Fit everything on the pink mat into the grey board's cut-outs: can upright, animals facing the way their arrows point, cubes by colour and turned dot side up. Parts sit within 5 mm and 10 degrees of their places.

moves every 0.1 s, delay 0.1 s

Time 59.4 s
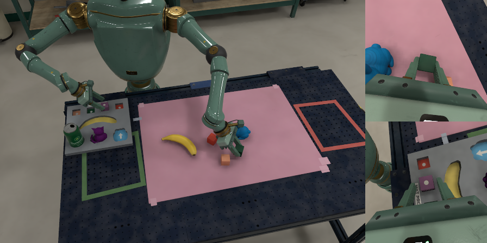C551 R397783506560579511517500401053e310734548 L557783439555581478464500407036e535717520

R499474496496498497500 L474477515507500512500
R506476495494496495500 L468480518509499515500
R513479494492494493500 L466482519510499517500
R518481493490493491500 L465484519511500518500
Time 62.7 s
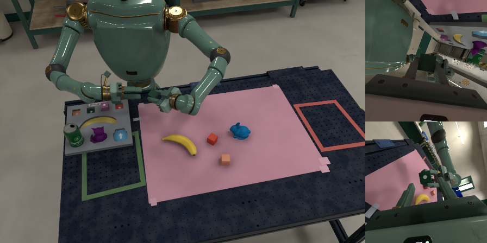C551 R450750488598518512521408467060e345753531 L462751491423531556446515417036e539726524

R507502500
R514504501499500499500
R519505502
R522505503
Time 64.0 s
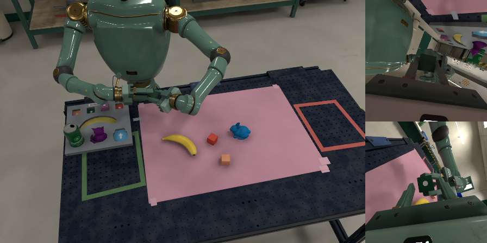C551 R462754489598518512521407468044e354754529 L462751491423531556446515417036e539726524

hold
hold
hold
L500500501500500500523
hold
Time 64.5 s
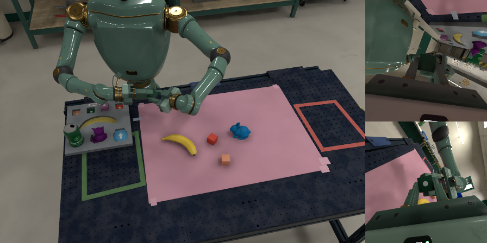C551 R462754489598518512521408468035e354754529 L462751491423531556446515417043e539726524

hold
hold
R499499501 L502499499
R497498503 L506497496
R492497505 L513494491
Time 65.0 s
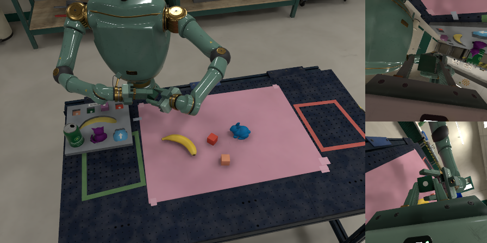C551 R461753489598518512521407468035e354754529 L463751491423531556446515417059e539726524

R486496507501501501500 L521492485500500499500
R481496508503502502500 L526492484499500497500
R477497508505503504500 L528493485497499493500
R475499507507504506500 L530496488496498488500
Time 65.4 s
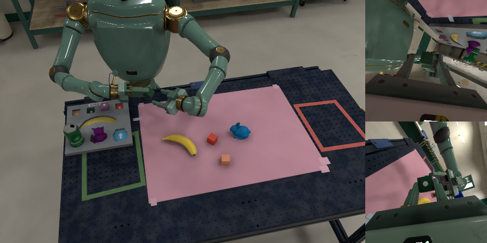C551 R455752492598519510522409465035e345754531 L472748485424533555447516417059e538722523

R474501506509505507500 L531499492495497484500
R473503505510505508500 L532501494494497482500
R473505504510505509500 L532502495494497481500
R473506503510506509500 L532503495493497481523
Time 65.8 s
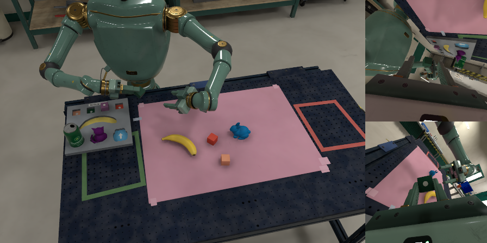C551 R444753494596528505527417451035e334749534 L485748481431554549455521413059e541715525

R473507504510506509500 L532505495493497481500
R473507504510506509500 L533505494494497481500
R473507504510506508500 L533505494494497481500
R472508503510506509500 L533505494493497481500
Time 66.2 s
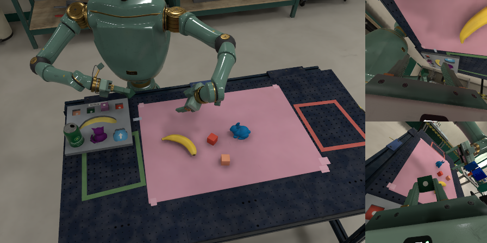C551 R432755496592539502532429437035e324744538 L499750478446574540465524409082e544709528

R472510504510506509500 L533506495493497481500
R473510504510506509500 L533506495494497481500
R473510504510506509500 L534507494494497481500
R472511504510506509500 L534508494494497481500
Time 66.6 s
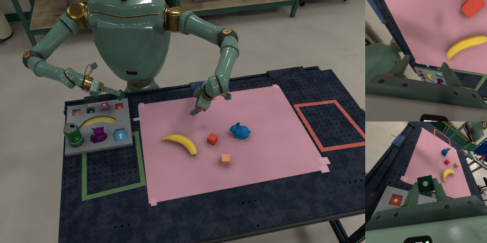C551 R420759497586550500533443425035e317739542 L513752476467589530476523406082e546705531

R472512504510506508500e485487510 L533508494493497481500
R472513505511506509500e491491506 L534508494493497481500e504492506
R473513505511506509500e488490510 L534508494494497481500
R473514504510506509500 L534509494494497481500
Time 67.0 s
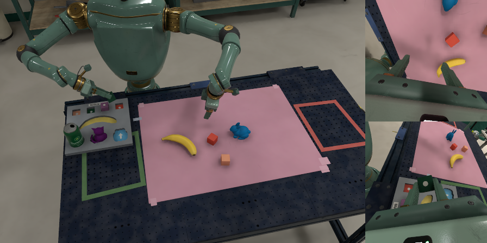C551 R409765499580560501532460414035e311735547 L527756473491597520487519403082e548703533

R472514504510507509500 L534510495494497481500
R471516505510507509500 L535511495493497481500
R472516505510506509500 L534510494493497481500
R472516505510506509500 L534511495494497481500
